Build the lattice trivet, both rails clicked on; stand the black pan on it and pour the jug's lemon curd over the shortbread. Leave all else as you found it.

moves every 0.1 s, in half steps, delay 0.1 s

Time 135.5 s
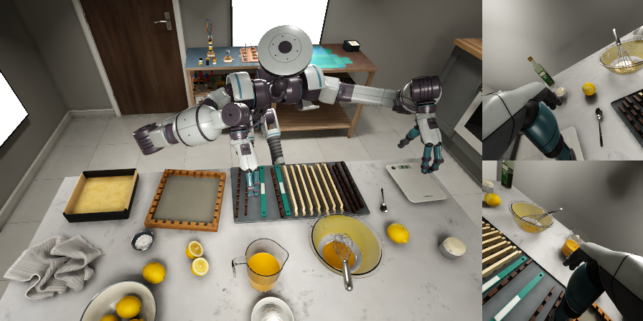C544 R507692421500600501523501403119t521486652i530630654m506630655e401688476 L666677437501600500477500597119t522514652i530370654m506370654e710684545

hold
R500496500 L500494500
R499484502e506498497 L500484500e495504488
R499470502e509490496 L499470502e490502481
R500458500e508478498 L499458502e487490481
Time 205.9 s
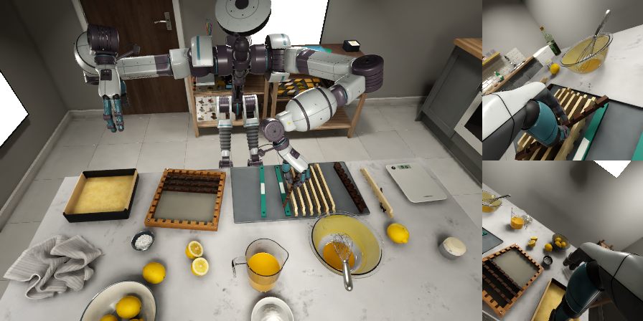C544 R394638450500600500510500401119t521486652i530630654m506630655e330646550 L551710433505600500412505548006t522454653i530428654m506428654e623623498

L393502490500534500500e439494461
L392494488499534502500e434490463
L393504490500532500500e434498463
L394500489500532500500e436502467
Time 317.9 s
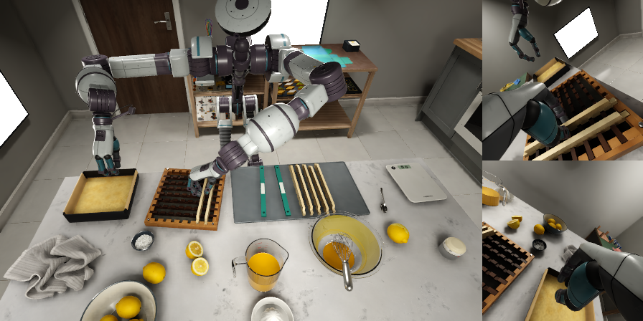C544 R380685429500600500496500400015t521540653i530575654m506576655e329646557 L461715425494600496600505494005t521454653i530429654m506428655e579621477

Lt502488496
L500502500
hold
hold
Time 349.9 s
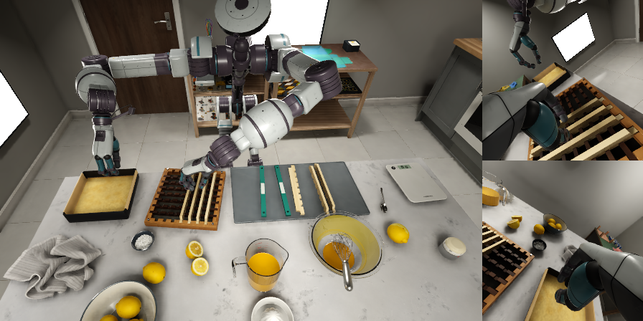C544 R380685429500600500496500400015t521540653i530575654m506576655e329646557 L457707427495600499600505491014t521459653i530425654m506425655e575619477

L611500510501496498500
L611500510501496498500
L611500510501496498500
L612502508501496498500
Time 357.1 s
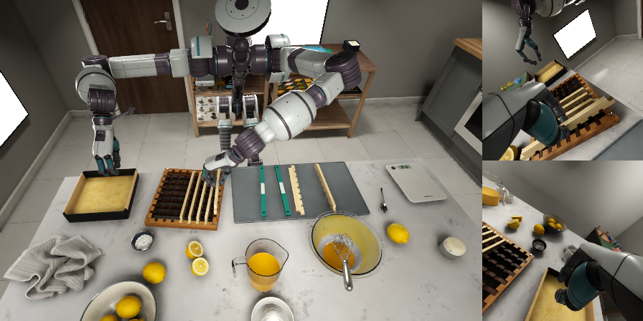C544 R380685429500600501496500400015t521540653i530575654m506576655e329646557 L473704429496600497600504495005t522454653i529428654m506428654e593614484

L395500491499502502500
L395500491498504503500
L398500493
L414502493497502501500
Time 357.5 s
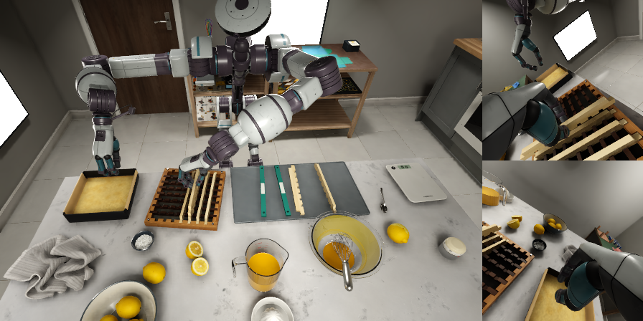C544 R380685429500600501496501400015t521540653i530575654m506576655e329646557 L450704427495600496600505492005t522454653i529428654m506428654e574616478

L431504496497502501500
L456514496499502502500
L476524498
L492526498
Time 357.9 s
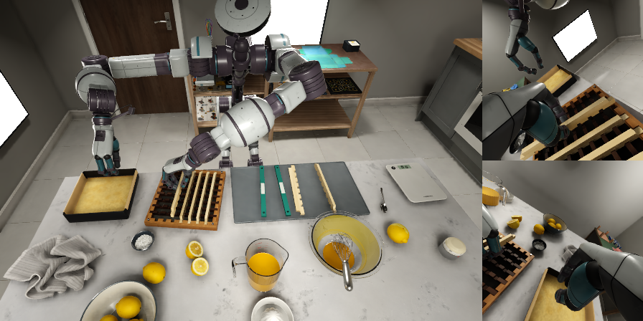C544 R380685429500600500496500400015t521540653i530575654m506576655e329646557 L438706426495600496599505491005t522454653i529428654m506428654e560619475

L498520499
L502512501
hold
hold
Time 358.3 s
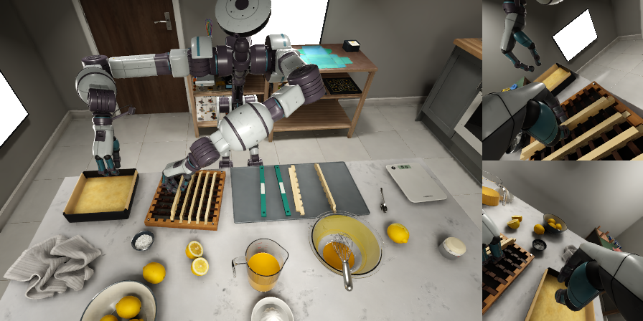C544 R380685429500600500496500400015t521540653i530575654m506576655e329646557 L437710426494600496599505491005t522454653i529428654m506428654e559622474

L500498500
hold
L500500500500502500500
L500502500502504501500
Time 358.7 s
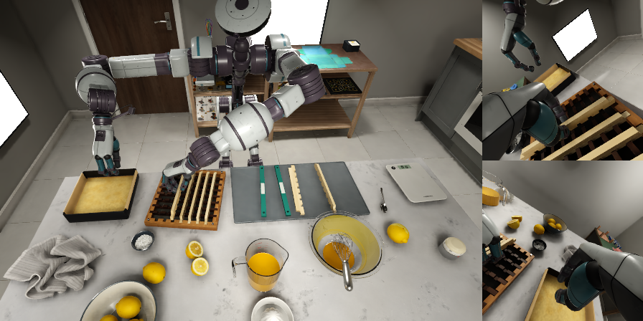C544 R380685429500600500496500400015t521540653i530575654m506576655e329646557 L437710426494600496599505491005t522454653i529428654m506428654e559622474

L500504500502504501500
L500506500
L500510500
L499512502
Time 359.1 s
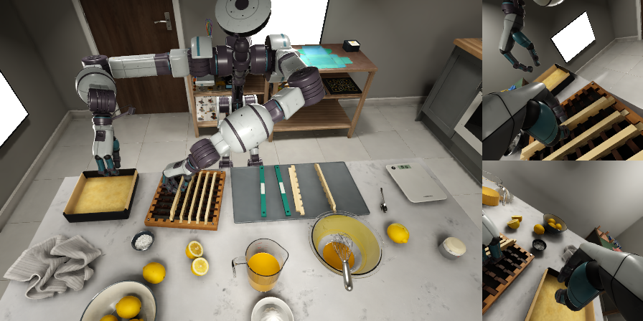C544 R380685429500600500496500400015t521540653i530575654m506576655e329646557 L437711426494600497599506488005t522454653i529428654m506428654e559624474

L500510504
L500508504
L501510503503500499500
L500514500505500498500
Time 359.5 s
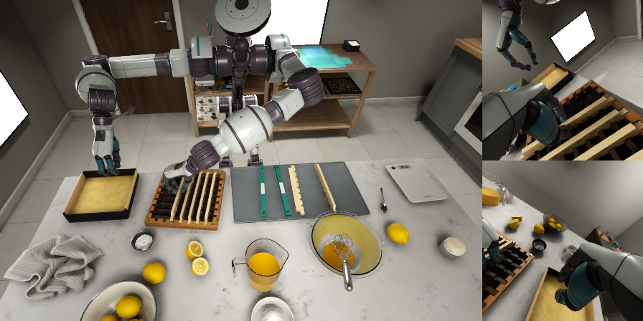C544 R380685429500600500496500400015t521540653i530575654m506576655e329646557 L437714427494600497599506489005t522454653i529428654m506428654e559625474

L499516497504500500500
L499514497503500499500
L501508498
hold
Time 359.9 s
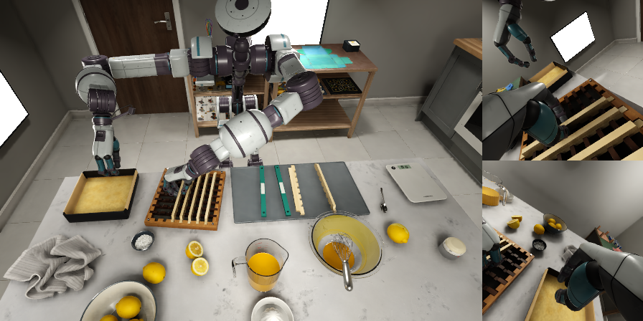C544 R380685429500600500496500400015t521540653i530575654m506576655e329646557 L437717426494600500599505489005t521454653i529428654m506428654e558628473

hold
hold
hold
hold
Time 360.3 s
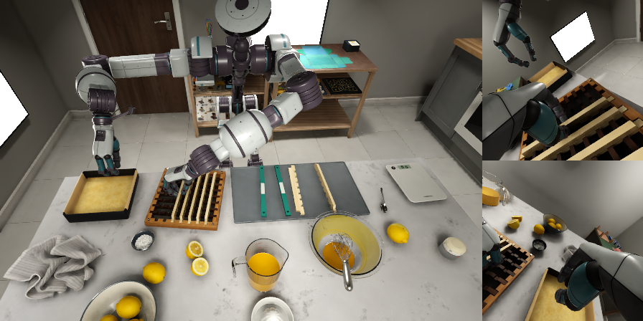C544 R380685429500600500496500400015t521540653i530575654m506576655e329646557 L437717426495600500599505489005t521454653i529428654m506428654e558628473

Lt501491497i500507498m500503499
Lt500497499i500502499m500501499
Lt500501500i500499500m500499500
hold
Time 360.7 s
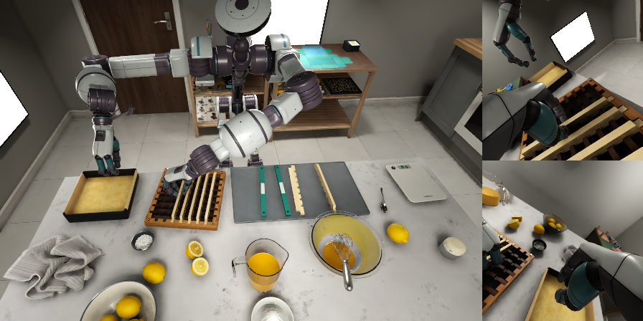C544 R380685429500600500496500400015t521540653i530575654m506576655e329646557 L437717426495600500599505489006t521454653i529428654m506428654e558628473

Lt500501500i500499500m500499500
L500502500t500501500m500499500
Lt500503500i500498500m500498500
hold
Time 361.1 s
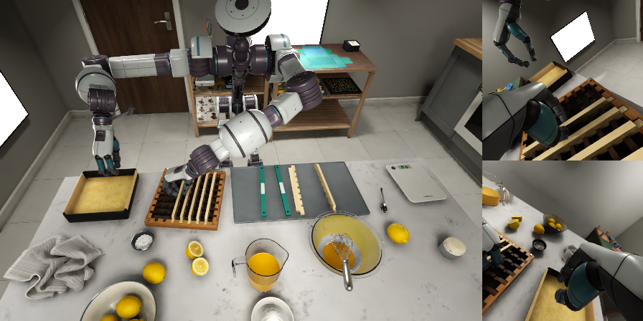C544 R380685429500600500496500400015t521540653i530575654m506576655e329646557 L437717426495600500599505489009t521455653i529426654m506426654e558628473

Lt500503500
Li500501500
L501500498t500504501
L501490498
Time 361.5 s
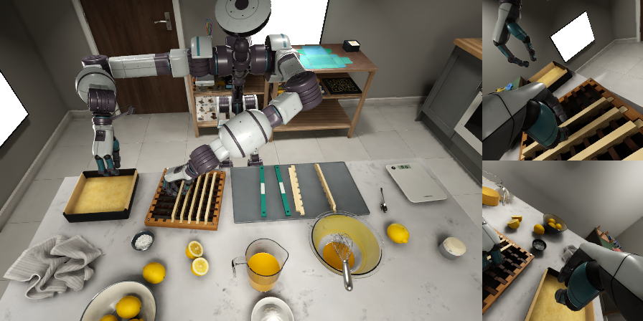C544 R380685429500600500496500400015t521540653i530575654m506576655e329646557 L436717426495600500599505489011t521456652i529425654m506425654e558628473

L502478501t500504501
L504464500
L509456500t500501500
L524464502
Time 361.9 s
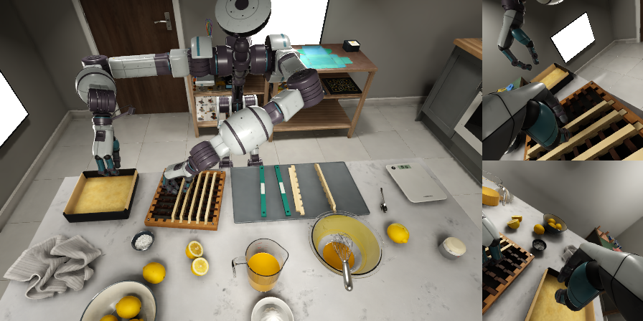C544 R380685429500600500496500400015t521540653i530575654m506576655e329646557 L437711426495600500599505489014t521460653i529426654m506425654e558625473

L543482506502498501500i500499500
L568494506
L588498506501496498500
L603500509
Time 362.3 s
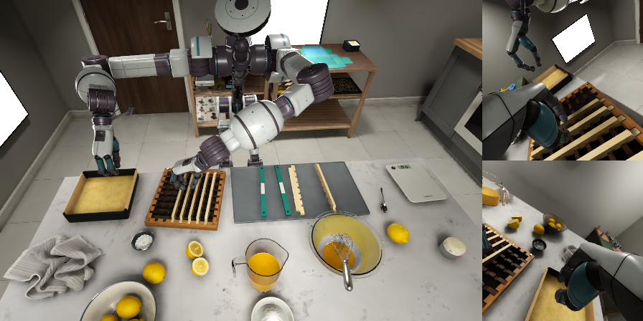C544 R380685429500600500496500400015t521540653i530575654m506576655e329646557 L448708427494600500599506490014t521460653i529425654m506425654e567621475

L606500511501496498500
L609500511
L607498510501496498500
L607500510
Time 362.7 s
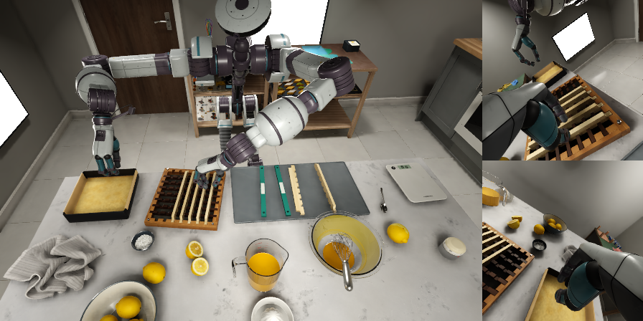C544 R380685429500600500496500400015t521540653i530575654m506576655e329646557 L468707429495600499600505493014t521460653i529425654m506425654e587618480

L606500511501498498500
L609502511501496498500
L607500510501496498500
L607500510501496498500
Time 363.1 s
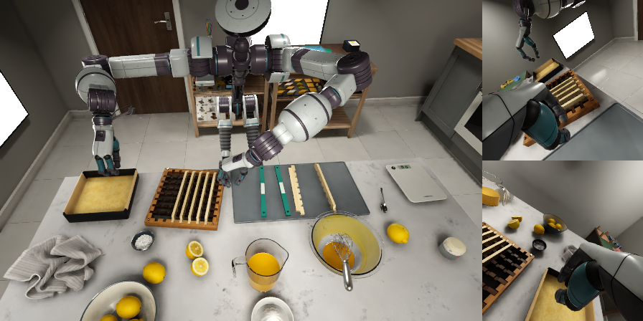C544 R380685429500600500496500400015t521540653i530575654m506576655e329646557 L494708431496600499600504496014t521460653i529425654m506425654e606617489

L607500510502496497500
L609500511
L607500510501498498500
L607500510499496497500
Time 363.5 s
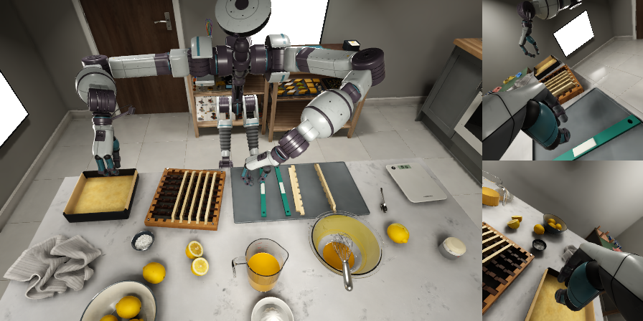C544 R380685429500600500496500400015t521540653i530575654m506576655e329646557 L518708434497600499600503498014t521460653i529425654m506425654e623617499

L607498510499496497500
L607498510501496498500
L607502510501496498500
L607502510502496497500
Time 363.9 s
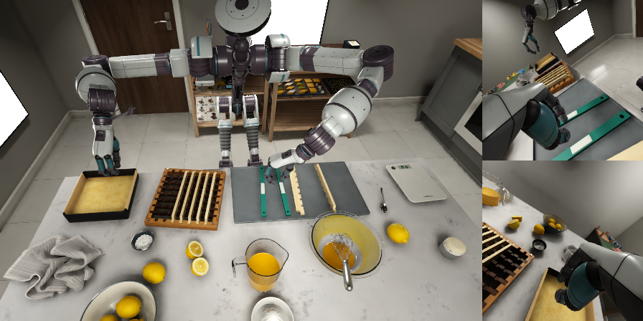C544 R380685430500600500496500400015t521540653i530575654m506576655e329646557 L541707436498600498600502501014t521460653i529425654m506425654e637620512

L607500510502496497500e545506555
L605500509e542504556
L605500509501496498500
L607502510
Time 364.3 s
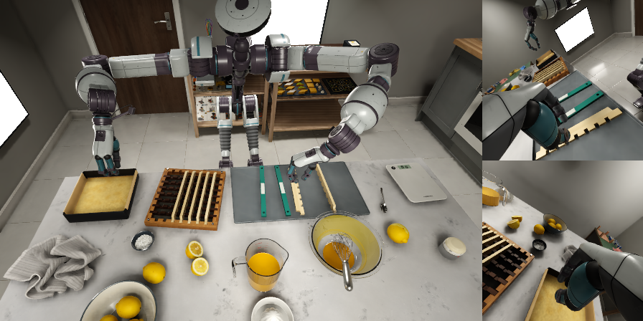C544 R380685429500600500496500400015t521540653i530575654m506576655e329646557 L564707438499600499600501504014t521460653i529425654m506425654e648622524

L604506510501496498500
L590516507
L573526504499498497500
L549528502
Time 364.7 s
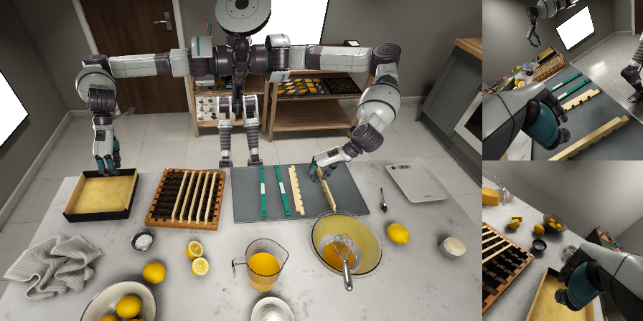C544 R380685430500600500496500400015t521540653i530575654m506576655e329646557 L585710440499600499600501506014t521460653i529425654m506425654e656627535

L530522501501498498500
L512512502
L503504502
hold
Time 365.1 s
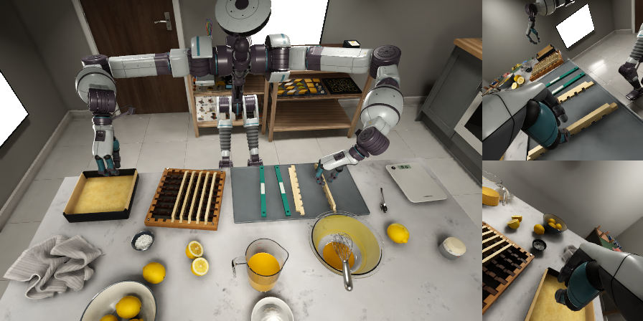C544 R380685429500600500496500400015t521540653i530575654m506576655e329646557 L591714440500600499600500508014t521460653i529425654m506425654e658629538

hold
L501506498
L503514499e497498496
L503520499500498500500
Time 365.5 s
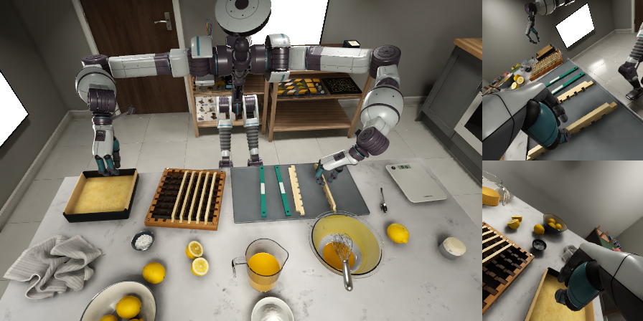C544 R380685429500600500496500400015t521540653i530575654m506576655e329646557 L591715440500600499600500507014t521460653i529425654m506425654e658630538

L501518498
L500518500
L500514500
L500508500
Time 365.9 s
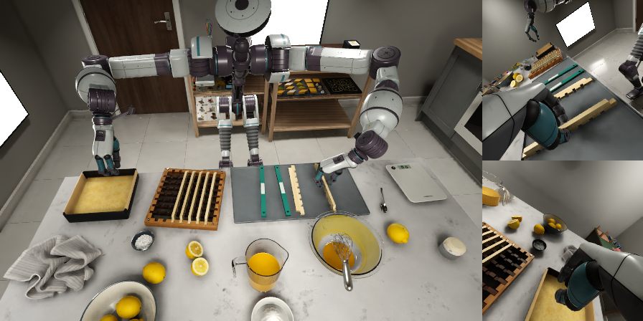C544 R380685429500600500496500400015t521540653i530575654m506576655e329647557 L591719440500600499600500508014t521460653i529425654m506425654e657630537

L500502500
hold
hold
Lt500497500i500503500m500503500
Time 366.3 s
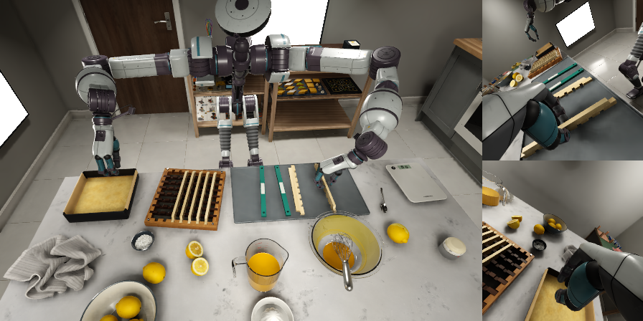C544 R380685429500600500496500400015t521540653i530575654m506576655e329647557 L591719440500600499600500508014t521460653i529425654m506425654e657631537

Lt500495500i500504500m500505500
Li500504500
Lt500497499m500501499
Lt501489497i500506498m500502499
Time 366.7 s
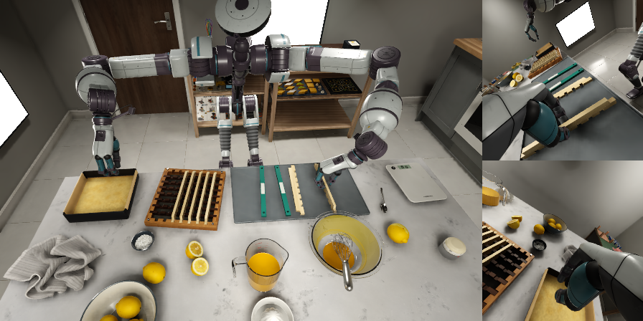C544 R380685429500600500496500400015t521540653i530575654m506576655e329647557 L591719440500600499600500508008t521457653i529428655m506428655e657631537

Lt502482494i500511496m500505498
Lt502482494m500506498
L500498500i500512495m500507497
L500492500t502484495i500511496
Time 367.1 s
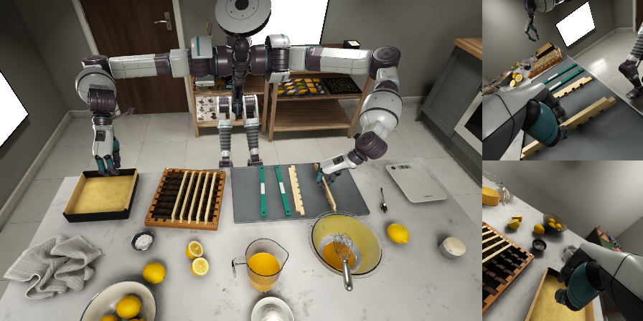C544 R380685429500600500496500400015t521540653i530575654m506576655e329647557 L591719440500600499600500508005t521454653i530429654m506429654e657631537

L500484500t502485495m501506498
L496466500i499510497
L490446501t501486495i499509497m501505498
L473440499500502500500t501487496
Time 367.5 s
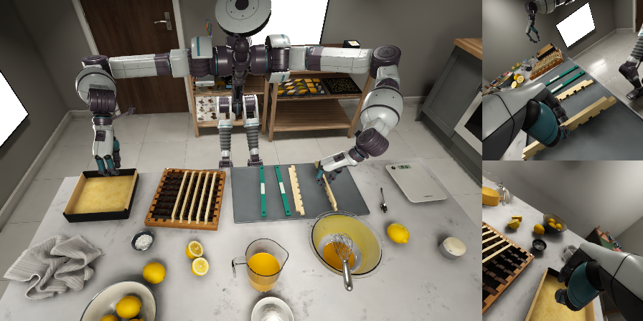C544 R380685429500600500496500400015t521540653i530575654m506576655e329647557 L591714440500600499600500508005t522454653i530429654m506429654e658629538

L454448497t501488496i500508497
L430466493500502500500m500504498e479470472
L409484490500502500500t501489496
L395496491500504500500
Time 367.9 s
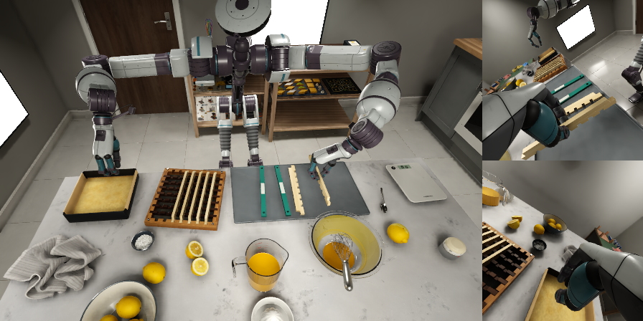C544 R380685430500600500496500400015t521540653i530575654m506576655e329647557 L579704439500600499600500507005t522455653i530429654m506429654e655624535

L390502491499504502500
L389500490499504502500t501487496
L390500491499504502500t501486496i500509497m500505498e453480441
L389500490
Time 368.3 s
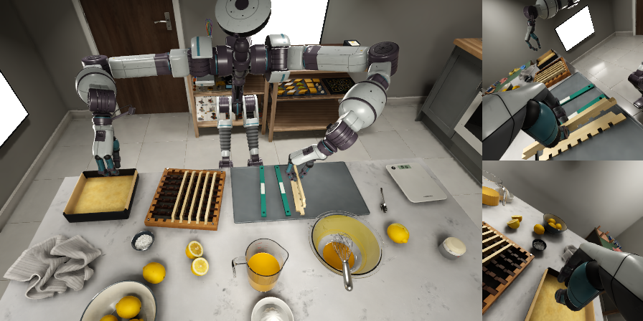C544 R380685429500600501496501400015t521540653i530575654m506576655e329646557 L555704437500600499600500504005t522455653i530430654m506429654e647621523

L388500492498504503500
L388500492
L390500491499504502500t501487496i499508497
L390500491m500504498
